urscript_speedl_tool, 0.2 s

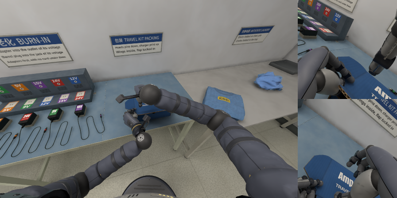R -56 400 384, -10 97 21, -25 -23 94, 39, tips 15 10 124, 15 84 126, 6 43 74, -9 40 65, -21 39 59. L -89 487 382, 14 38 91, 95 20 -23, 0, tips 0 -51 119, 19 -42 122, 7 -45 66, -10 -41 61, -21 -40 55. Head 1 46. Camera 588, 0 72 70, 100 0 0

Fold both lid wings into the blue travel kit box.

speedl(in_tool([-0.002, -0.003, 0.046, 0.00, 0.00, 0.00]), a=5) # right
rq_move(152) # right
set_thumb([0.000, 0.000, 0.000]) # right
set_index([0.000, 0.000, 0.000]) # right
set_middle([0.000, 0.000, 0.000]) # right
set_ring([0.000, 0.000, 0.000]) # right
set_little([0.000, 0.000, 0.000]) # right
speedl(in_tool([0.001, 0.000, -0.004, 0.00, 0.00, 0.00]), a=5) # left
rq_move(213) # left
set_thumb([-0.012, 0.089, 0.008]) # left
set_index([-0.009, -0.098, 0.011]) # left
set_middle([-0.001, -0.002, 0.016]) # left
set_ring([0.000, -0.003, 0.011]) # left
set_little([-0.003, 0.004, 0.015]) # left
set_head([0.00, 0.00])
